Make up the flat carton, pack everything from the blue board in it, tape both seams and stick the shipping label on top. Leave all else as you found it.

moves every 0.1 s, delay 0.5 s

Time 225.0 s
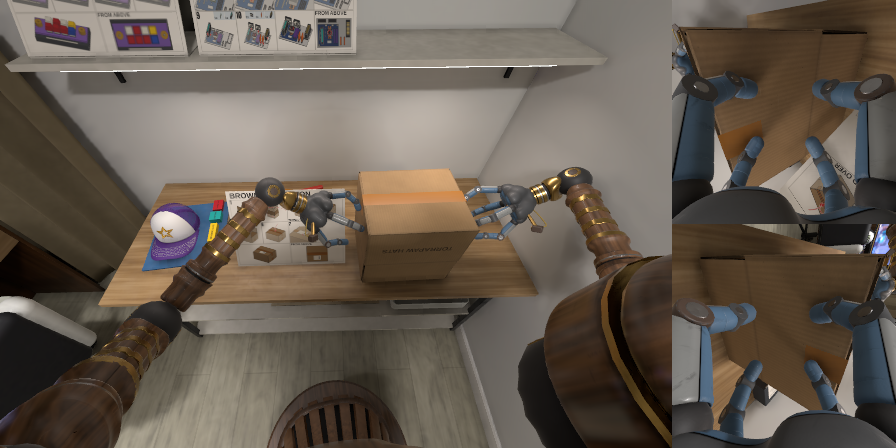C552 R615667387417556498458441569097t500440679i556498678m498557678r440500679e646622287 L515667383583556503463559428098t500560679i557502678m498442678r440500679e399647296

R486499499499499522500m504508501 L513500498501500478500i508495501m505494501
R486498498498499520500 L513498498500500480500
R488491496490500512500m503507501 L511491495492499487500
R490482494481500504500 L508483492482499494500
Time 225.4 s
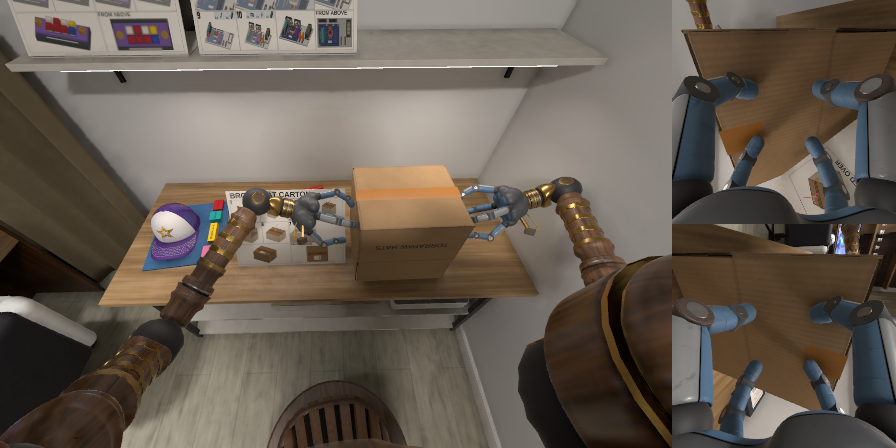C552 R608663386406535497473434570097t500440679i557499679m498557679r440500679e643627288 L510663383594534503478566428098t500560679i557501679m498442679r440500679e401654287

R492479492475499499500i503498501m500506501e508496492 L507480490474499497500i503500502m501497501
R494481491470499498500e511493492 L507482489470500499500i501501501m499497500e494499499
R494484492468498497500i502497501m499504501e510493494 L508484489468500499500i500502501m498498500e493498499
R494486493468498497500i502496501m498503501e508493496 L507486490467499499500e494499498
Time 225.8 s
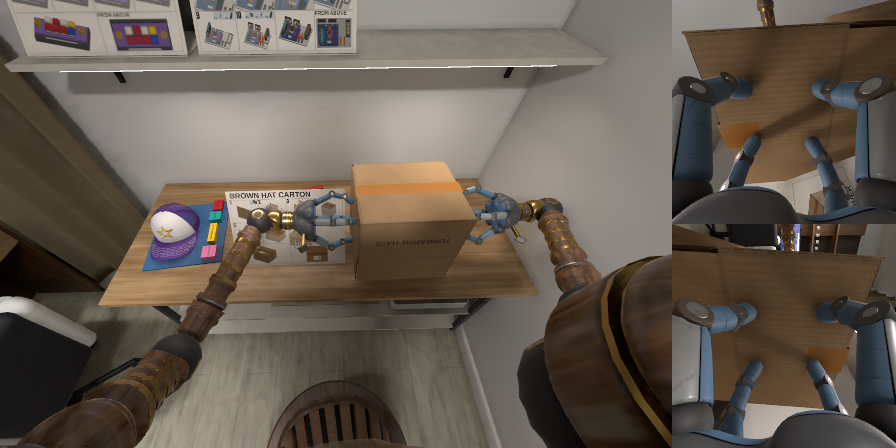C552 R604662386400502497496432573100t500440679i562503679m502560679r440500679e634633295 L513662383600503503501569427101t500560679i562497679m502439679r440500679e410661281

R494487493468498498500i501496501m498502501e508492496 L507488489467499499500t500499500i500502500m498500500r501500500e495500497
R494488493468498498500i501495502e509491497 L507489488468500498500t500495499i494502499m498507499r506500499e496500497
R493490493468498497500m498501501e509490498 L507490489468499498500t500492498i489502498m498512498r511500498
R493491494468498497500i501496501e508490500 L507491491468499498500t500491498i488501498m499513498r512499498
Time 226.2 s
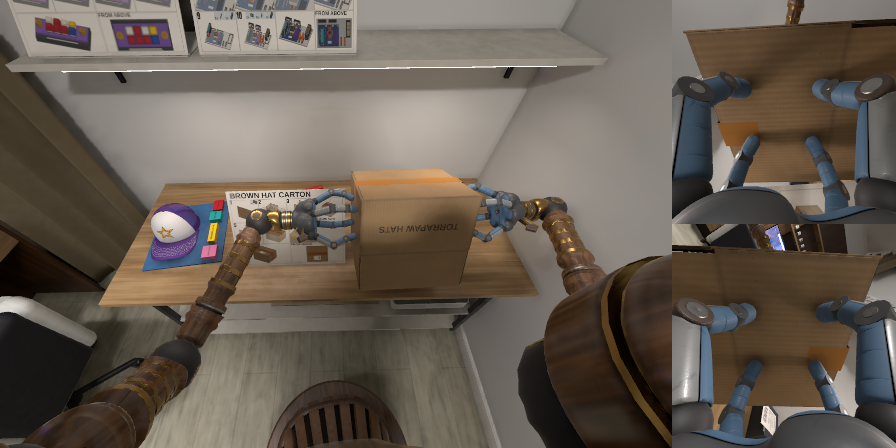C552 R604654384400500497497466594102t500440679i562503679m503562679r440500679e637633291 L514654380600499504504534406102t500560679i563497679m503438679r440500678e410662279

R494493496467498498500e506490502 L506494492467500498500t500496500m500508499r506499500
R494496497467499498500m499500500r503501501e506490502 L506497493467499498500t500500501i496500501m500501501r499500501
R494499497468500498500m499499500r504501501e505492500 L505501494468498498500t500502501i501500501m500497501r496500501
R495501497468502498500i501499500m500498499e505494498 L504504494468497498500t500503501i504500501m500496501r494500501
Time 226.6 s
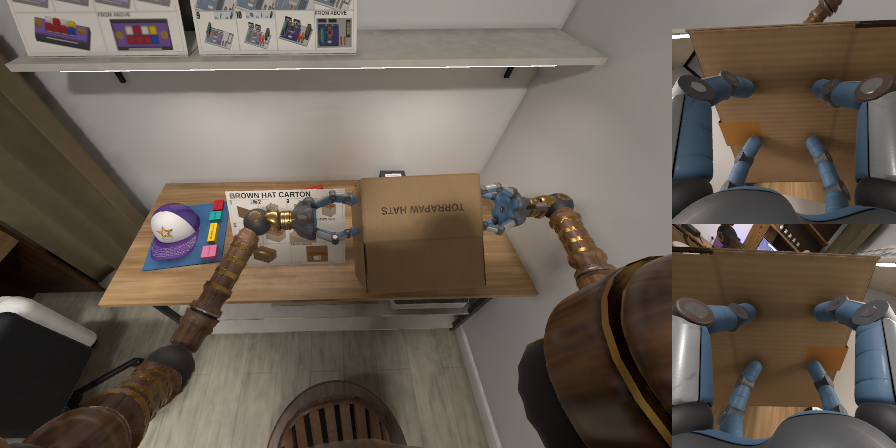C552 R605649381400500495495516599102t500440679i561501679m501562679r439499679e641629287 L514649376600499506506484401099t500558678i560500678m500440678r442501678e407662275

R496505497468504497500m501497499r505499500e505494494 L504506493468495498500t500504501i505500501m500495501r493500501
R496507497469505497500t500499500i499501499r506498500e506494492 L503509493468493499500
R496510497469507496500t500498500i498502499e508494489 L503512493468492500500t500505502i503500501m500497501r493500502
R497513496469508494500r506498500e506499486 L502514493468492501500
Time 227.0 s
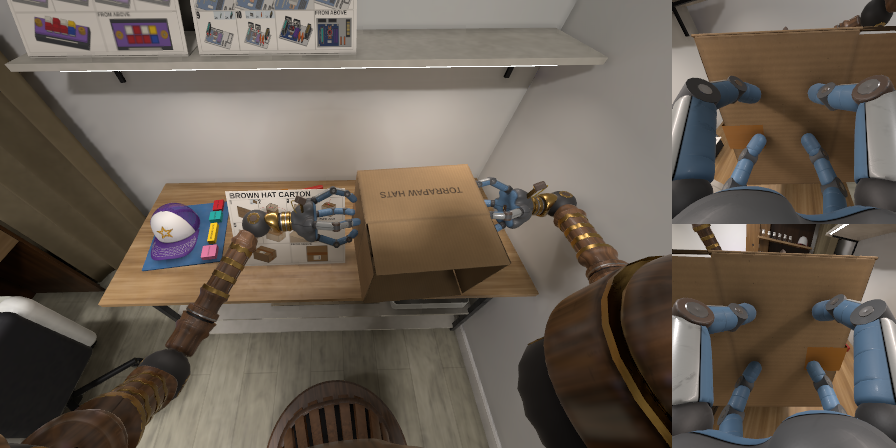C552 R605648380400501494496562579103t500440679i561499680m499563680r438500679e645624286 L515647374600500508506439421085t500553677i552500677m500449677r450500677e405663273

R497515496469508492500r506497500e504502485 L502515492468492502500t500505502m500498500
R497517496470508490500t500497501r505496500 L502518492468491504500i501500500
R498519496471508488500 L501520492468491506500
R498522496471508485500r501497501 L501522491469492508500i501500500r494500502
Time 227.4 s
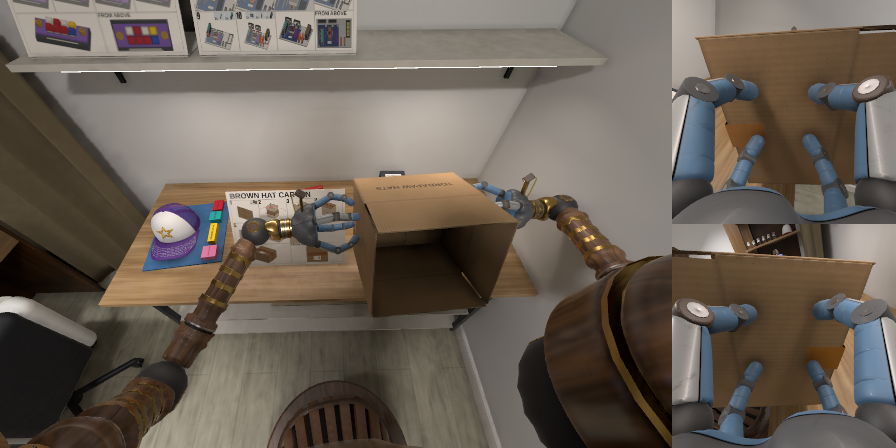C552 R606651380400503498502591541099t500442678i561498679m500560679r439502679e648621285 L514651373599502515508409460090t500554677i556500678m500444678r448500677e404665268

R498527496472507483500t500496502r499498501e513476501 L500528493469493510500m500499500
R498533497473505482500t500495502r497498501e509474512 L500533495469494511500
R497539500473504483500t500494502r496498500e503477525 L500539498469496511500
R497543502474502484500t500493502r496499500e495485534 L501543500471498510500
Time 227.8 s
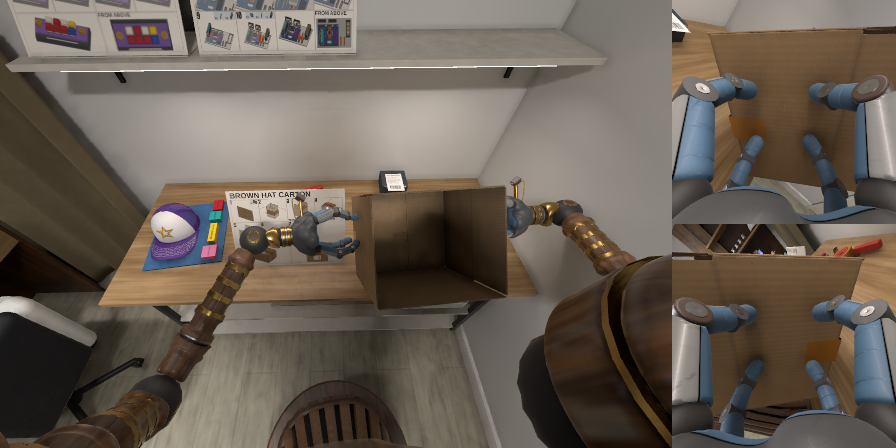C552 R607659379401515504515599494098t500442678i560500679m500560679r444500679e651619280 L513659371596515523513401508092t500554677i558500679m500442679r448500677e403666261

R496544502481500487500t500493502r495499500e488497534 L502545501479499508500
R495542500489499491500t500492502r494499501e485506529 L502543500487500505500
R495535497495499495500r494499501 L503535497
R494527496t500494501r495500501 L504526496
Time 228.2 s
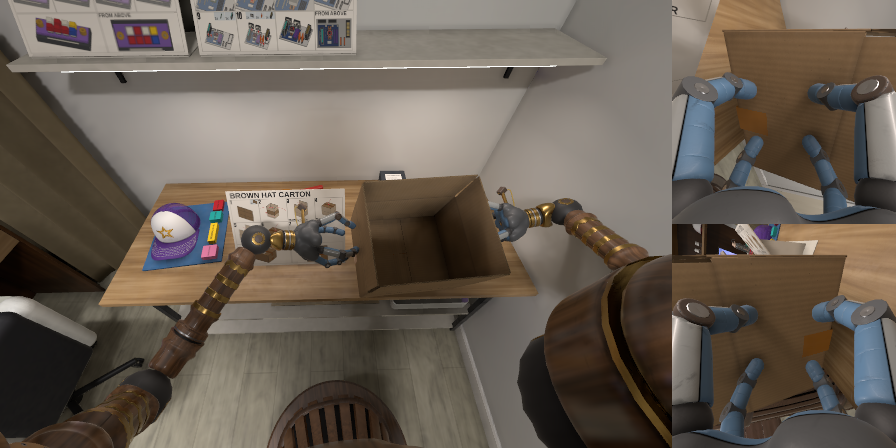C552 R609674379407537502532582452097t500443678i560500679m500560679r445499679e655611280 L511673369591537520522418553092t500553677i558500679m500441679r447498678e398664264

R494520497500498497500r495501501 L504520496
R493516498t500496500 L504516497
R493510499r496501501 L504510498
L505505498499501502500
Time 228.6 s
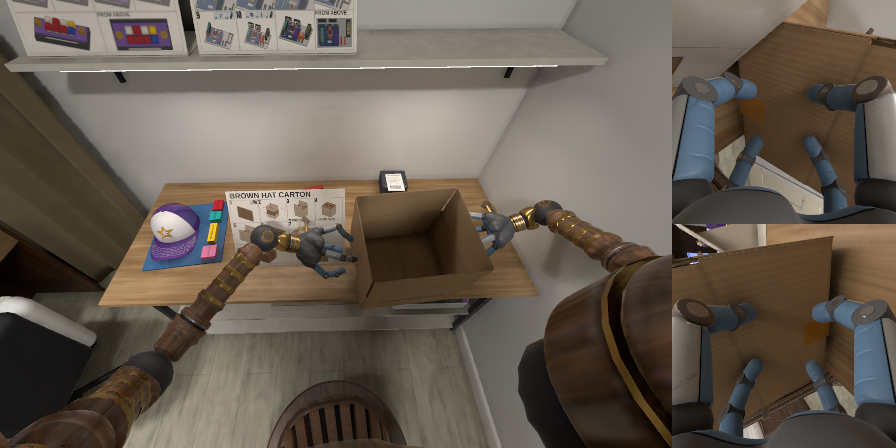C552 R610693379412548493540563433101t500439680i560500679m500560679r442498679e652609292 L510693369587548509527438574091t500552677i558500679m500441679r445499678e397660271

Rt500502500i496500500m500496500r503501500
Rt500506499i491500499m500491499r509501499
R494501498t500510498i487500497m500487497r514500497 L504502497
R499501496t500507499i493500498m500493498r509500498 L500502495e496496505
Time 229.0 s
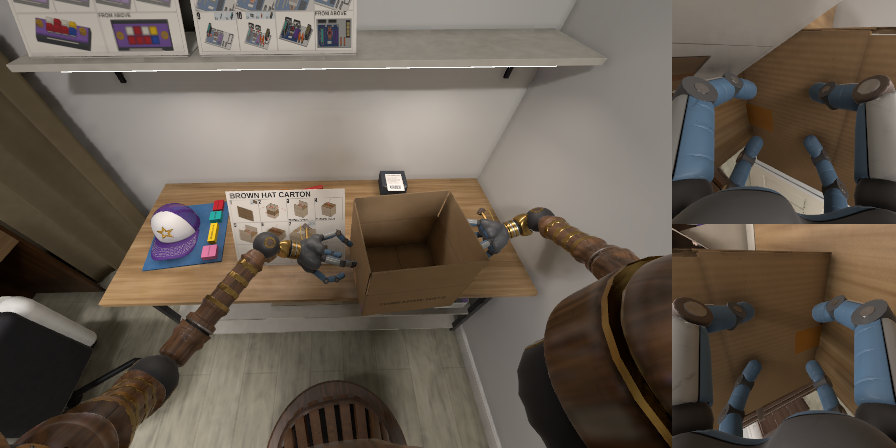C552 R610700379413548492540562433103t500438679i560500679m500560679r440499679e647614297 L510700370587548510526437573094t500555678i558500679m500441679r444499678e400662271

R504500492t500495501i508500501m500508501r493500501 L497501491
R505498488t500492502 L497499488
L498499490t500502500i502500500m500499500r498500500
R500498496t500499501
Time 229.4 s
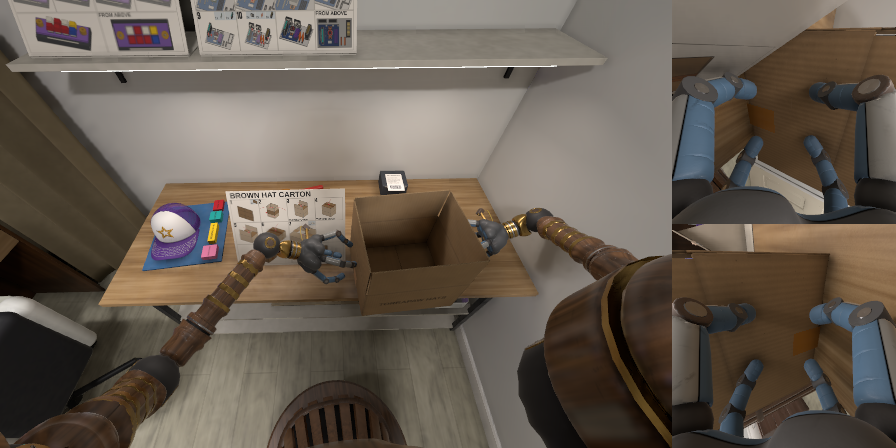C552 R610701380413548492540562433092t500442678i554500678m500554678r445500678e647615297 L510701370587548509526438574094t500555678i558500679m500441679r444499678e400662271

Lt500501500i501500500
Rt500501500
hold
hold
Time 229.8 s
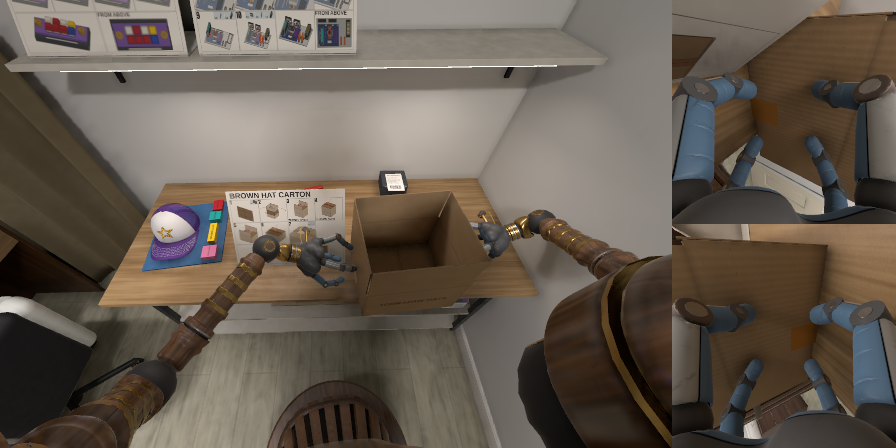C552 R611702376414550491542561433098t500440679i558500678m500558678r442500678e648614295 L510701366587549509528438574097t500558679i558500679m500441679r442500679e399663268

R502498488 L501499488
R504498477 L502499477
R504498468 L503499468e502509473
R504498465 L504499465e500507472
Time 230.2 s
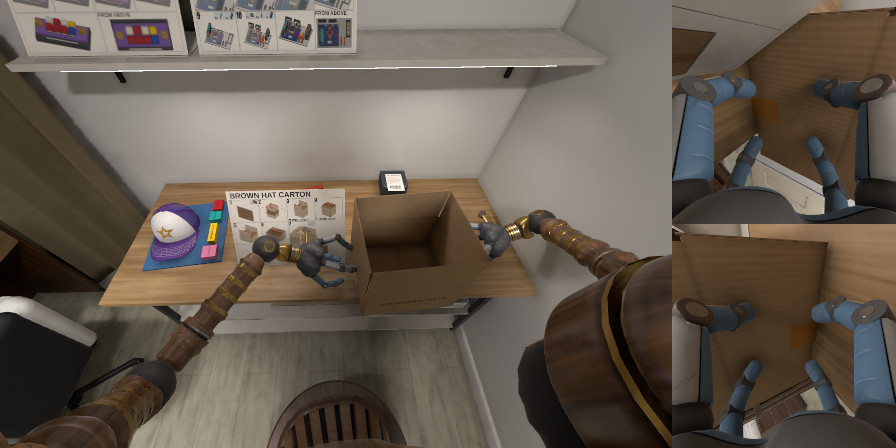C552 R611702376414550491542561433100t500440679i559500679m500559679r441500679e648614294 L510702366586550508528439574100t500560679i560500679m500441679r440500679e399663268

R502499471 L504499471
R499499481 L503500481
R495500489 L505501490
R493499495 L507500496
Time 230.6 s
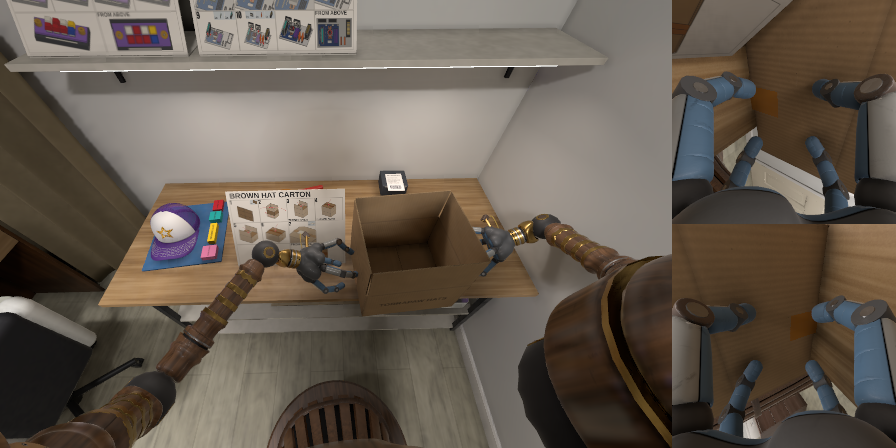C552 R612702369414550491542561433099t500441679i559500679m500559679r441500679e651614289 L510702359586550509528438574100t500560679i560500679m500441679r440500679e400665262

R493499503 L507500504
R494500512t500497500e495500518 L506500512r499502500
R494500520t500495501r499498501e493499526 L505501519t500503501
R494500524r499497501e490500529 L505501523t500504501r499504500
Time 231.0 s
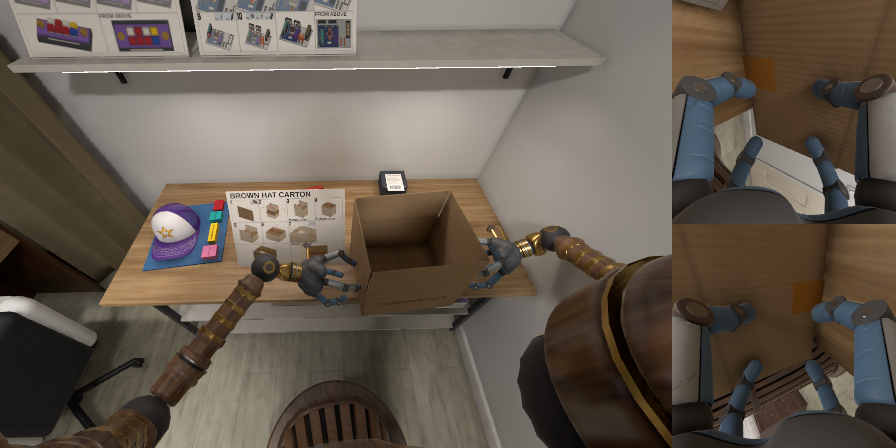C552 R613702360414550492542561433099t500441679i559500679m500559679r441500679e655614277 L512702350586550509528438574099t500560679i560500679m500441679r440500679e399668253

R494500525t500494502e488501529 L504501524
R493500524t500493502r498496501e488501528 L504500523t500505501r498504501
R493500522t500493502e488501526 L504499521r498504501
R493500518t500493502e488501523 L505499517
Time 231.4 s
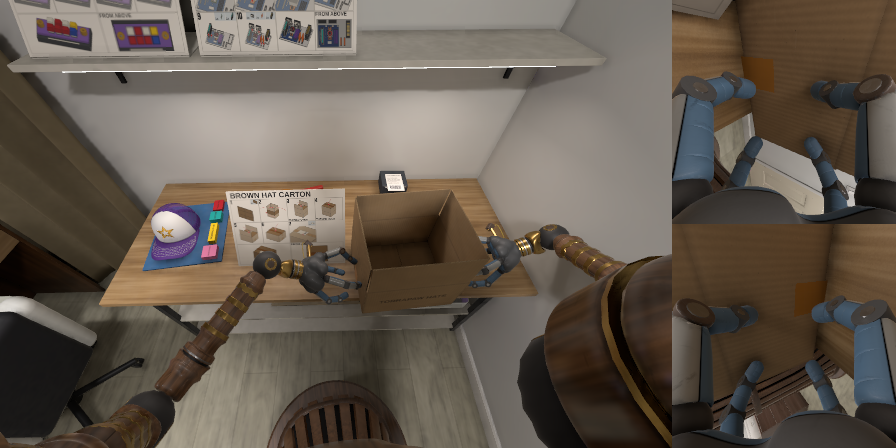C552 R613701363413549492541561433096t500444678i559500679m500559679r441502678e654614279 L513701354587549509527438574097t500557678i560500679m500441679r441497678e401668255

R493499509t500493501e492500514 L505499509t500506502
R493499502t500492501e496500506
Rr497497500e498500504 Lt500506502r497504501
Rt500492502 Lt500506501r497504501
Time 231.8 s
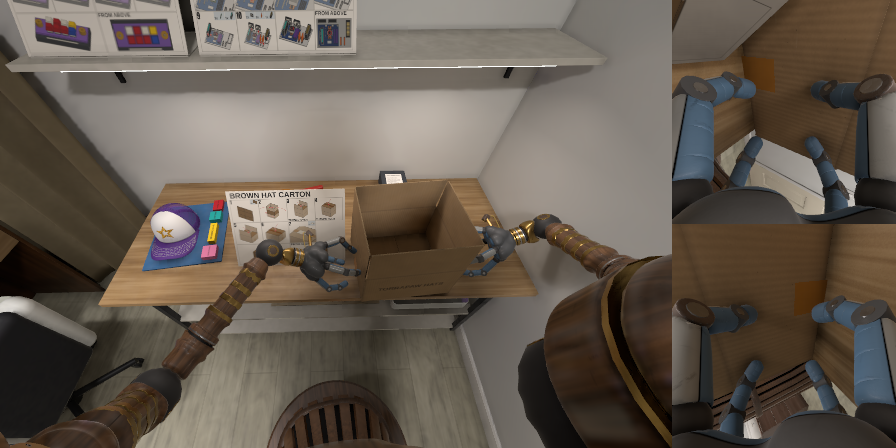C552 R613701373413549492541561433097t500443678i559500679m500559679r441501679e650614290 L513701364587549509527438574097t500558678i560500679m500441679r441499678e402665264

Rr496498501 Lt500507501
Li501500500m500499500r496504501
R495499499 L498497497t500514501i506500500m500494500r490504501
R500498499 L489492495t500521500i512500500m500488500r482504500
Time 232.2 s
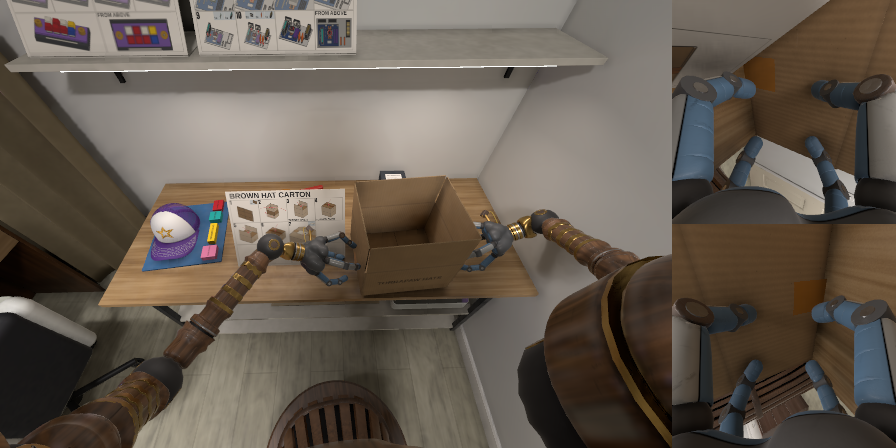C552 R613701377413549492541561432098t500442678i559500679m500559679r441500679e648614295 L513701368587549509527438574098t500558679i560500679m500441679r441500678e402663269

R504496500503498499500t500494501 L479488495t500527499i516500500m500484500r474501500
R507494501506497499500t500499500r501501500 L472486496501501502500t500520499i517500500m500482500r480498499
R506491501511494499500t500505499r502502499 L469485497507505505500i518500500m500482500r486497500e479490501
R503488501515492500500 L469484497515511509500t500508500i518500500m500482500r489497500e473485507
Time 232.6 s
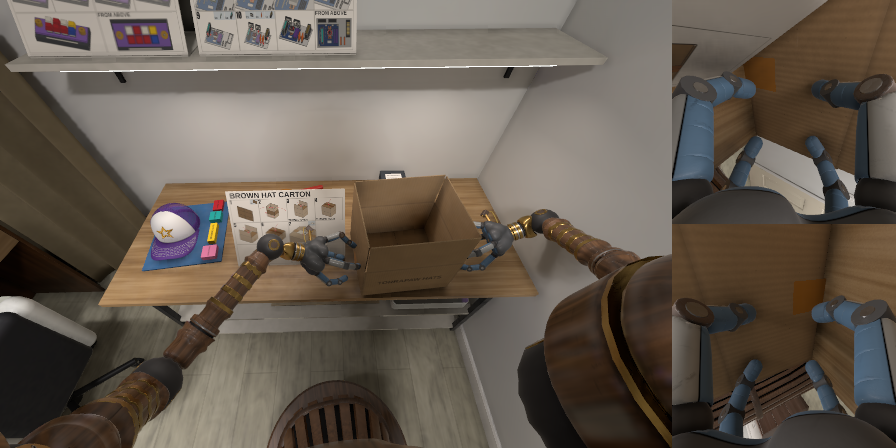C552 R613701377413549492541561432099t500440679i559500679m500559679r441499679e648614295 L513701368587549509527438574100t500560679i560500679m500440679r441501679e402663269

R501487501518490500500t500504499 L469482498521516512500t500509501i518500500m500482500r487498500e470481513
R501486501520489500500 L470482498524520514500t500513501i517500500m500483500r484499500e469477516
R501484502521489500500 L471482499525522515500t500512501i516500500m500484500r484500500e469474519
R500485502521489499500t500501500 L472482499524523516500t500508500e470472520
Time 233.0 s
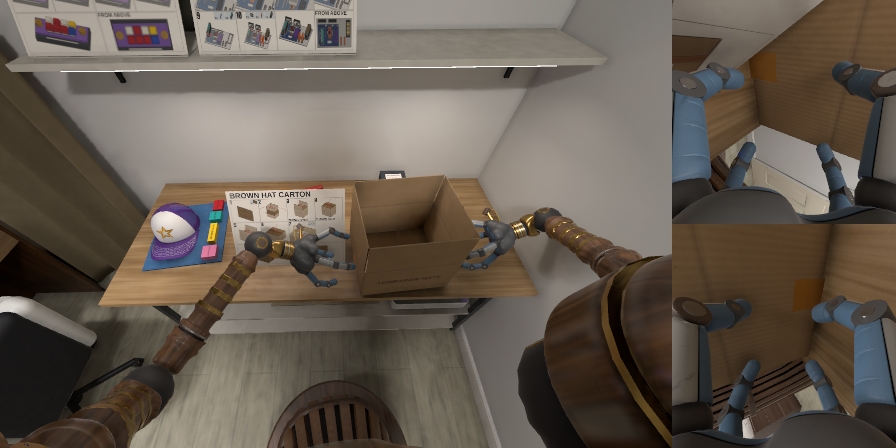C552 R616700378414550492544565438105t500435680i559500679m500559679r438498680e648614296 L503696366586551509529437572148t500589678i579500679m500421679r415502679e398663266

R500485502521489499500 L472482498522524515500t500507499e472470521
R501485501521489500500 L471482498521525515500t500504499i501500500e473468520
R501486501520489500500 L471483499520526515500t500501500e474467520
R500486501520488499500 L471483499519527515500e476465520
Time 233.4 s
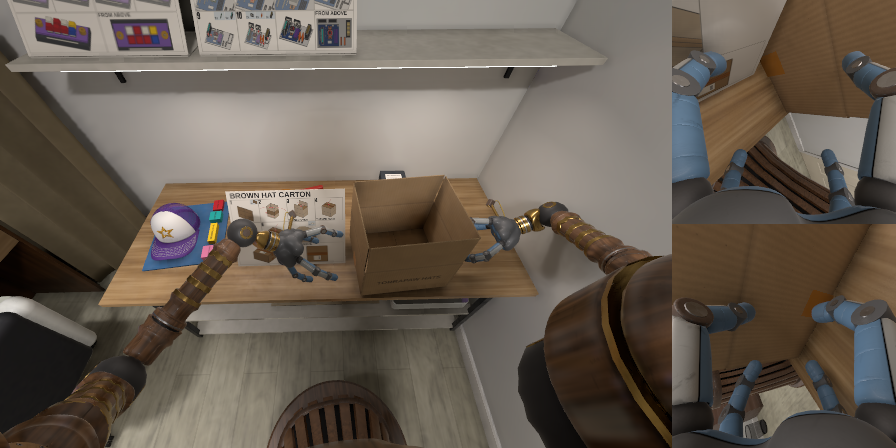C552 R617694379415553493552579467100t500440679i559500679m500559679r440500679e650612293 L490689366577563508557427537185t500602679i602500679m500398679r397500679e386656269

R500485502520488499500 L463485498517528514500e476465514
R501485502520488499500 L454488498514527513500e474466507
R500485501520488498500 L448492497511523511500e475471499
R500484501520488498500 L445496497508518509500e477476492
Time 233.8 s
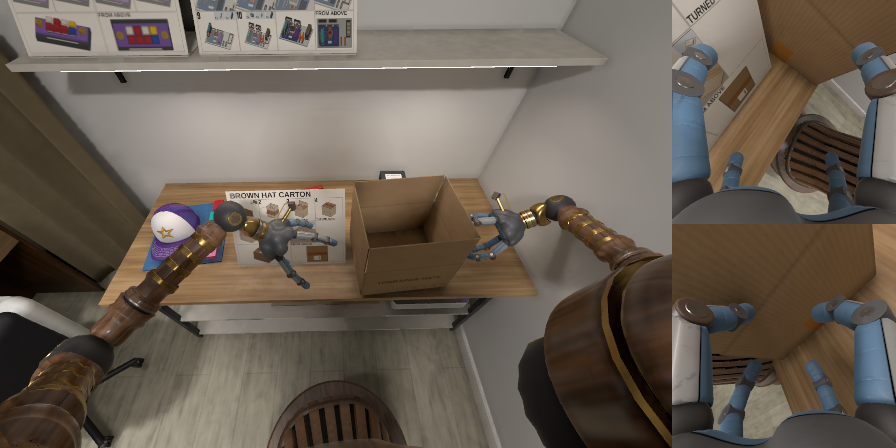C552 R618688380417556497556583503100t500440679i559500679m500559679r440500679e653610288 L477682366563577507577438486195t500611679i610500679m500390679r390500679e373643276

R501484500519487499500 L444498497507516507500e479479488
R501485500519487498500 L443499497506515507500e481480488
R500484501520487498500 L443499498505515507500e482480489
R501483500520487498500 L444500498505515507500e484480490
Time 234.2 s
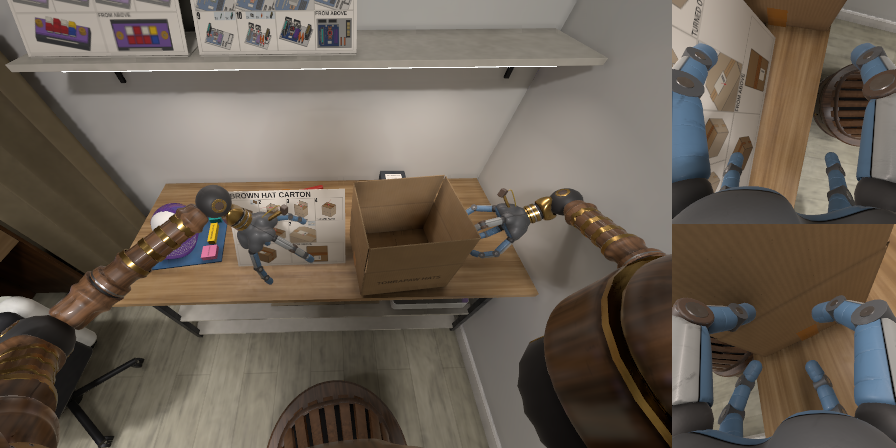C552 R618683382419559499554575539099t500440679i559500679m500559679r440500679e655609285 L459677366548588505572464441195t500610679i610500679m500390679r390500679e361628281

R501483499519487498500 L444500497504515507500e485480490
R501482499519486498500 L444499497504516507500e487481490
R500482498519486497500 L444499498504516507500e488481491
R500482498518487497500 L444500498504515508500e488481491
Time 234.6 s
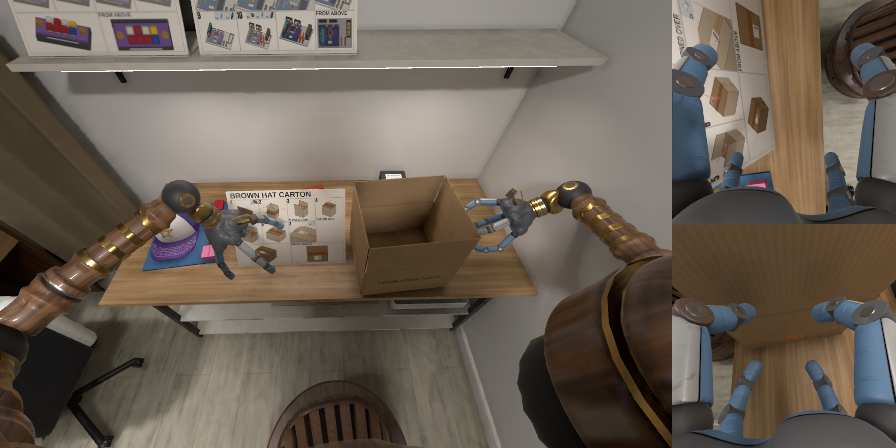C552 R619676382421562502545556569099t500440679i559500679m500559679r440500679e656609281 L434676365539592505558479421195t500610679i610500679m500390679r390500679e351619275

R501482499518486497500 L444500497504516508500e489482492
R501482499518486497500 L444499497503516507500e491483493
R501482499518486497500 L445499498503516507500e492483494
R501483498519486497500 L444499498503516507500e493484495
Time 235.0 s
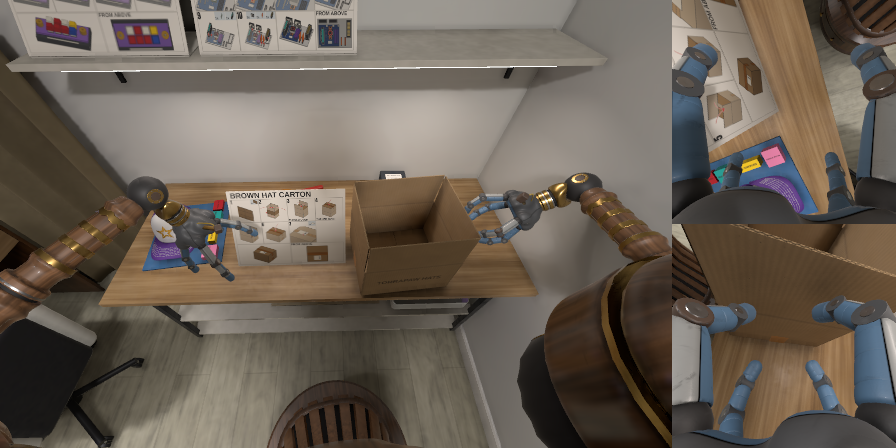C552 R620669383423564504529530591099t500440679i559500679m500559679r440500679e658608278 L409677365531595503538491408195t500610679i610500679m500390679r390500679e344611269

R501482498519486497500 L444499497502516507500e494485497
R501482498518485497500 L445499497501516507500e495485498
R500482499517485496500 L444499497501516507500e495485499
R500483499517486496500 L444500498501516507500e496486500
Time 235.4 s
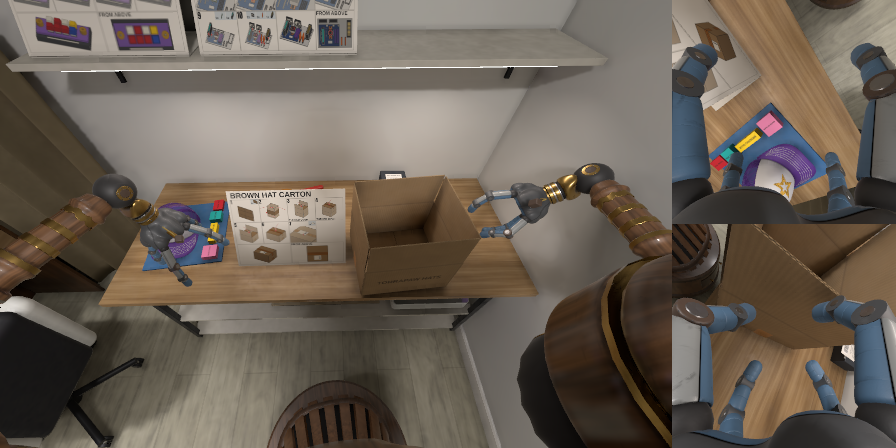C552 R621661383426566506510502600099t500440679i559500679m500559679r440500679e659607275 L384677365522598502514499401195t500610679i610500679m500390679r390500679e339603264

R501484498515487497500 L446500498501516507500e497488501
R501486498513488497500 L449499497501515507500e498490503
R501489499511491497500 L457499497500512506500e499491504
R501492499508493498500 L468499498500509505500e500494505
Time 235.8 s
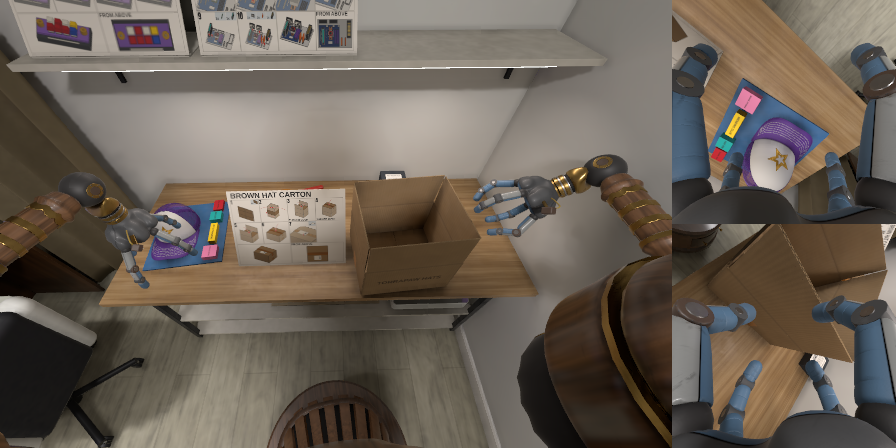C552 R622654383428568509486473595099t500440679i559500679m500559679r440500679e660606273 L359677365512599501488502401195t500610679i610500679m500390679r390500679e335596261

R500495499504496499500 L483499499500505503500e500496504
R500498499
L500499499
L500499499
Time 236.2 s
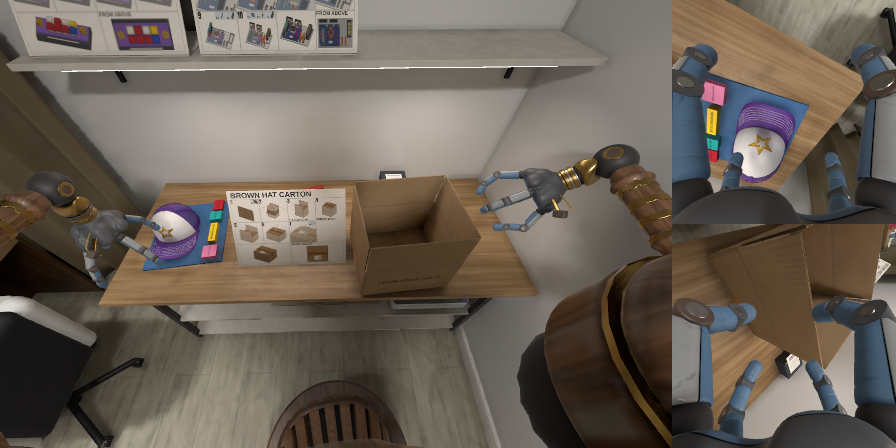C552 R622648383430570511467454583099t500440679i559500679m500559679r440500679e661605271 L335677364504600500465501406195t500610679i610500679m500390679r390500679e334590260

hold
hold
hold
L501500500
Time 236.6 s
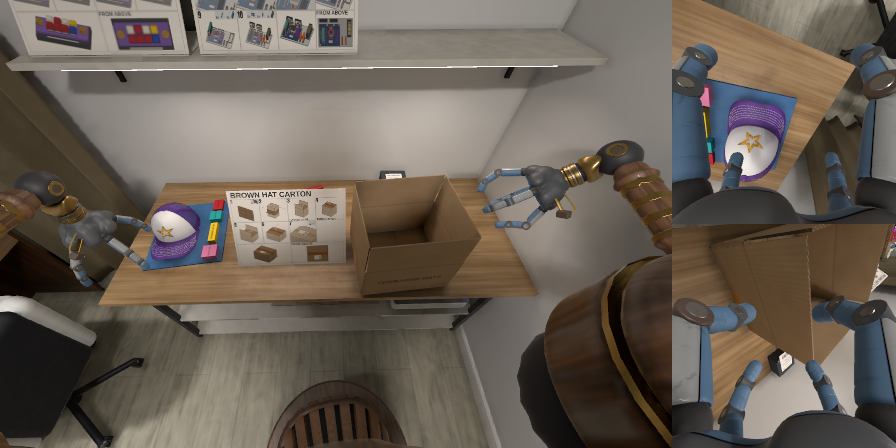C552 R622646383431571511462451578099t500440679i559500679m500559679r440500679e661605271 L329676364501600500459500409195t500610679i610500679m500390679r390500679e334588261

hold
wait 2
B501500499
B507503496
L500500499500501500500 B517507491
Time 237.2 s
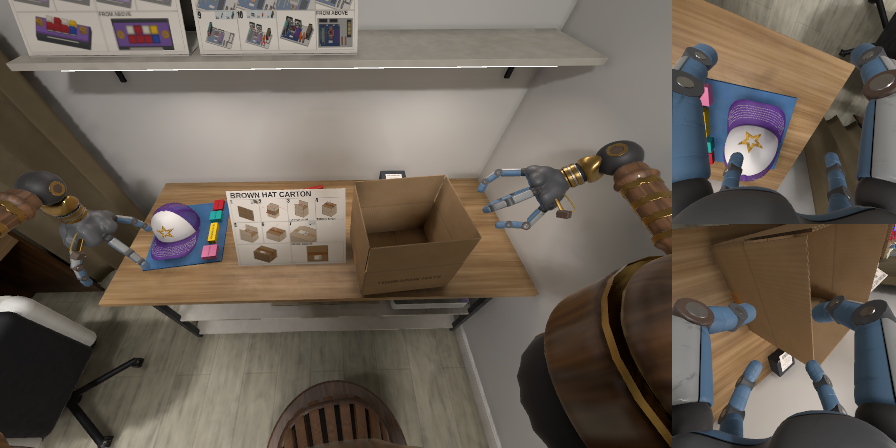C552 R622646383430571511462451578099t500440679i559500679m500559679r440500679e661605271 L329676364500600500459500409195t500610679i610500679m500390679r390500679e334588261

B527512485
R497500503500500500500 B534515481
B540517478
B544518476
B544518475
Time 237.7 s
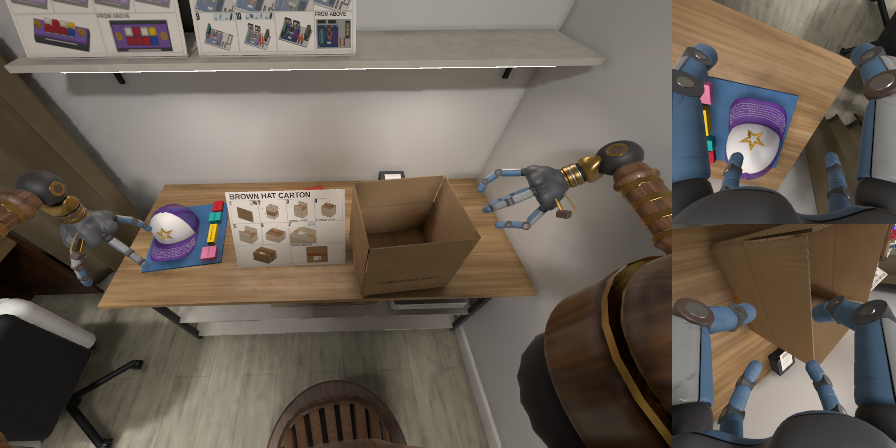C551 R622646383430571511462450578099t500440679i559500679m500559679r440500679e660605272 L329676365500600500459500409195t500610679i610500679m500390679r390500679e333588261

B541517477
B535515480
R501499497 B528512484
B520508488
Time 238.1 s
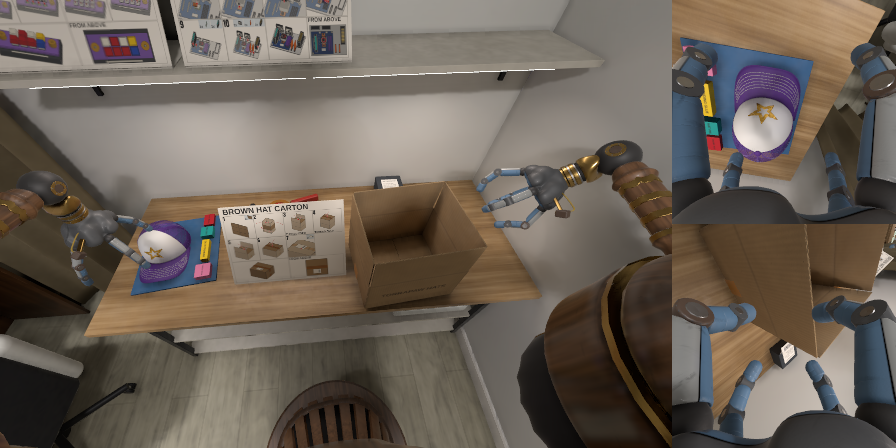C552 R622646383430571511462451578099t500440679i559500679m500559679r440500679e662605271 L329677365500600500458500409195t500610679i610500679m500390679r390500679e335588258

B510504494
hold
hold
hold
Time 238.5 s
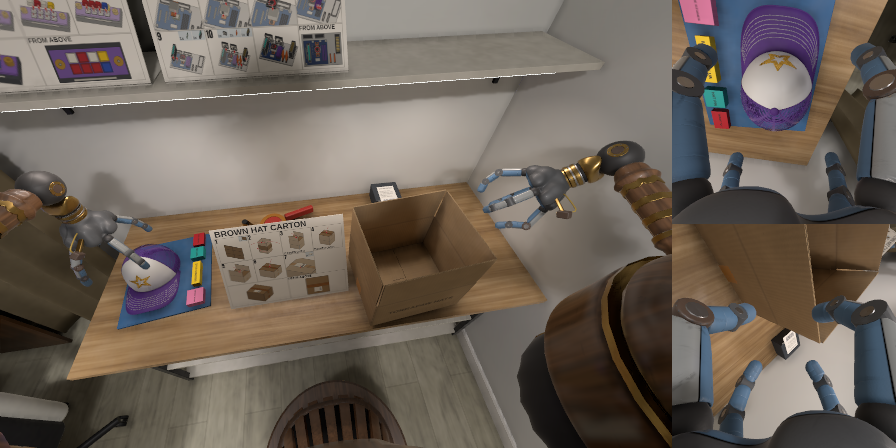C552 R623646382430571511462451578099t500440679i559500679m500559679r440500679e662605269 L329677364500600499458500409195t500610679i610500679m500390679r390500679e335588257

hold
hold
hold
hold
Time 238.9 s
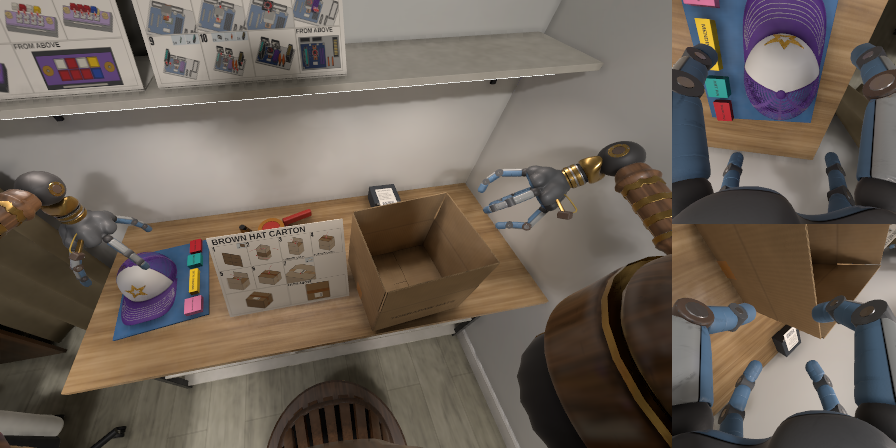C552 R622646382430571511462450578099t500440679i559500679m500559679r440500679e661605270 L329676363500600500458500409195t500610679i610500679m500390679r390500679e334588260

hold
hold
L501511498
L501525499
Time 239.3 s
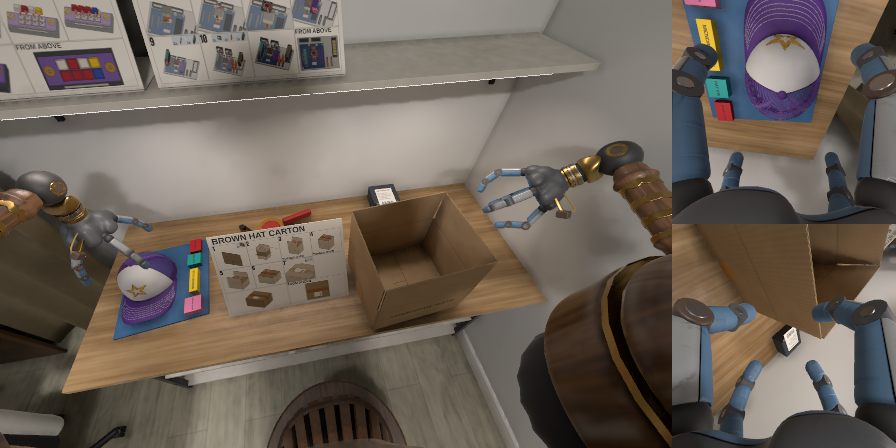C552 R622646383430571511462450578099t500440679i559500679m500559679r440500679e661605271 L329677364500600500458500409195t500610679i610500679m500390679r390500679e334588261

L501536499500501500500
L500540498e507519506
L501538497e507518505
L501533498e508518505
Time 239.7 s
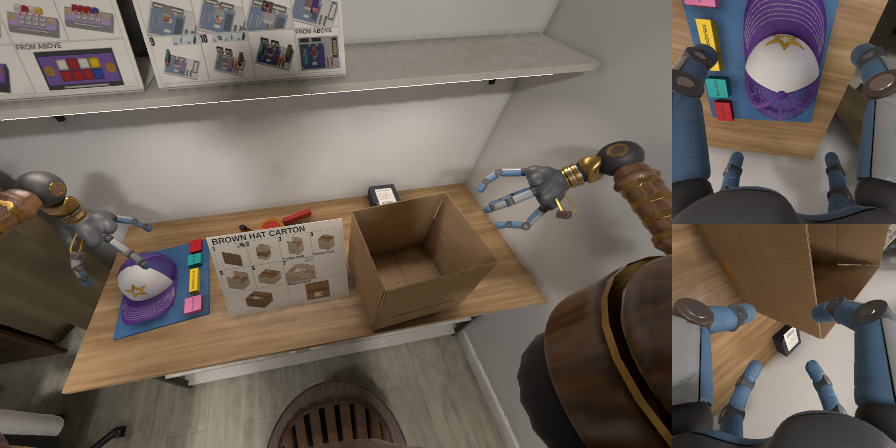C552 R622646383430571511462450578099t500440679i559500679m500559679r440500679e661605271 L329677364500600500458500409195t500610679i610500679m500390679r390500679e333588261

L501531499e509518506
L500531499e509517507
L500529498e508514507
L500523499
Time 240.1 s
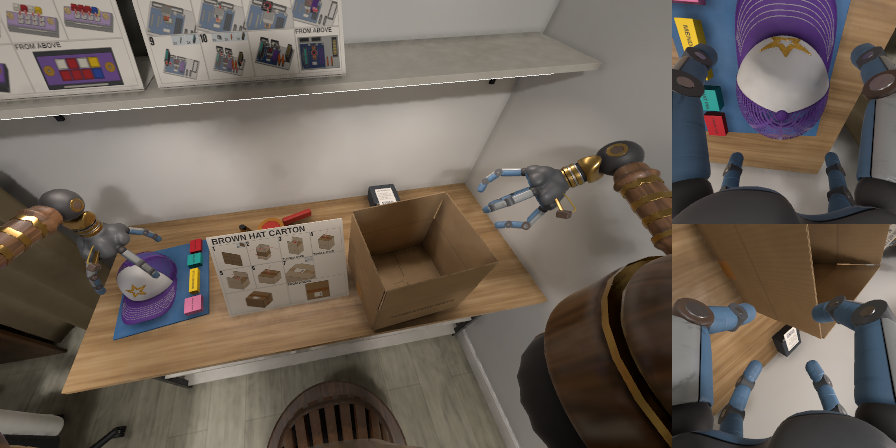C552 R622646383430571511462451578099t500440679i559500679m500559679r440500679e661605271 L330693364500600499457499410195t500610679i610500679m500390679r390500679e336595263

L500512499
L500503499
hold
hold
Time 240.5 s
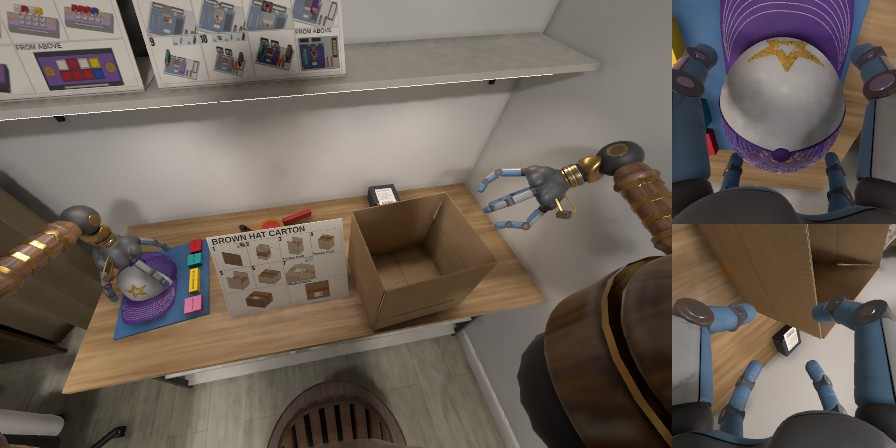C552 R622646383430571511462450578099t500440679i559500679m500559679r440500679e661605271 L330708364500600499457500410195t500610679i610500679m500390679r390500679e339603265

Lt500497500i497500500m500503500r503500500
Lt500491500i492500500m500508500r508500500
Lt500489500i489500500m500511500r511500500
Lt500490499i490500499m500510499r510500499
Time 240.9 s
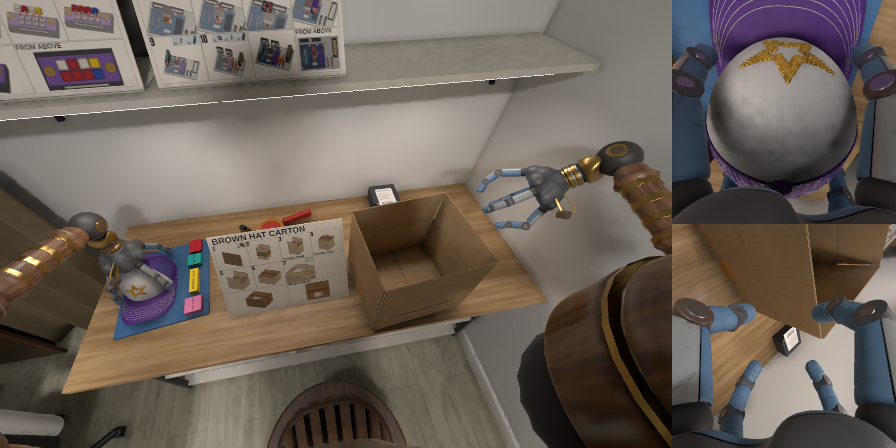C552 R622646383430571511462450578099t500440679i559500679m500559679r440500679e661605271 L330713364500600500457500410195t500610679i610500679m500390679r390500679e341607266

Lt500493499i490500499m500510499r510500499
Lt500494500i495500500m500497500r511500500
Lt500505500i498500500m501502500r501500500
Lt500500502i489500502m501513502r508500502
Lt500492503i480500503m500522503r518500503
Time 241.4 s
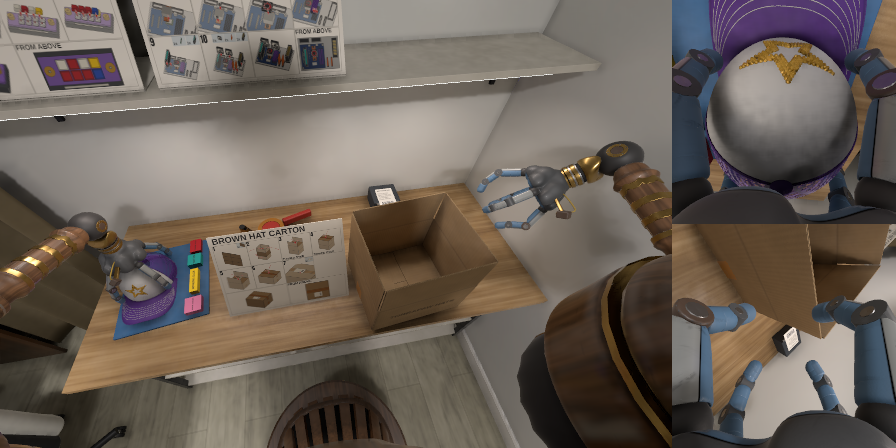C552 R622646383430571511462450578099t500440679i559500679m500559679r440500679e661605271 L330713364500600500457500410183t500601679i601500680m500399680r399500680e341607266

Lt500485502i474499502m500526502r525499502
Lt500487502i475499502
hold
hold
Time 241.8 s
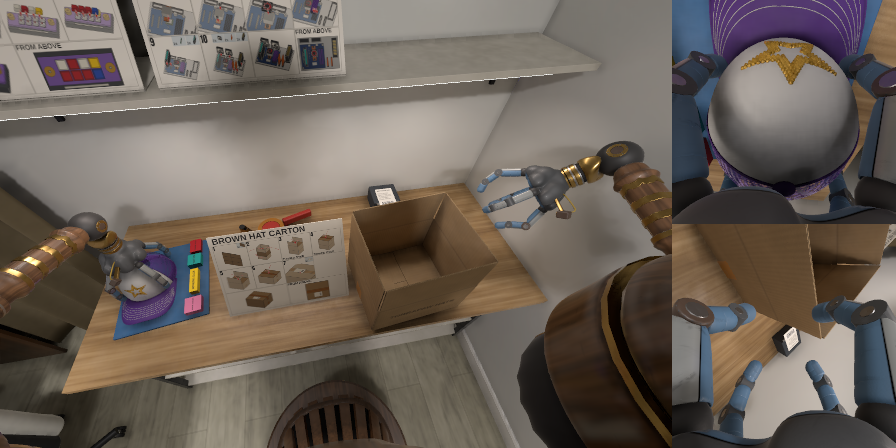C552 R622646383430571511462450578099t500440679i559500679m500559679r440500679e661605271 L330713364500600500457500410176t500597679i597500678m500401679r406500679e341607266

Li478498502
Lm501522502
L500498499
L500487499
L500473498501501500500t500490501i481497501
L500458498501503500500r518499501e489478494
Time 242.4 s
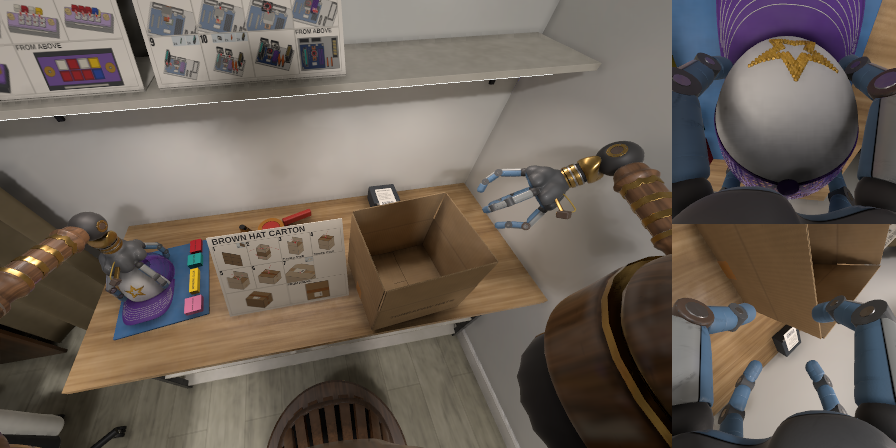C552 R622646383430571511462450578099t500440679i559500679m500559679r440500679e661605271 L330713364500600499457499410166t500594680i590502680m499409679r411501680e341607266

L501447497500506500500i482496501e488472494
L502441493499514500500e488469491
L504441489499523499500e488467488
L506443487499528499500e489467487
L508445486499531499500r516500500e490466487
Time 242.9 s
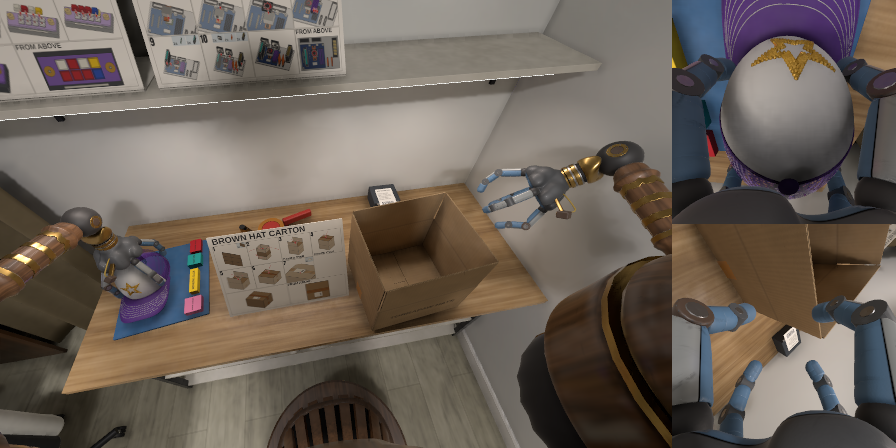C552 R622646383430571511462450578099t500440679i559500679m500559679r440500679e661605271 L330705363500600500456500410161t500592681i588502680m499412680r413501680e340604264

L517447487499531499500i486495500e492467489
L527450489499529499500r515501500e495472493
L541458493499525499500m502517500e498479500
L551468497499520499500e500483508
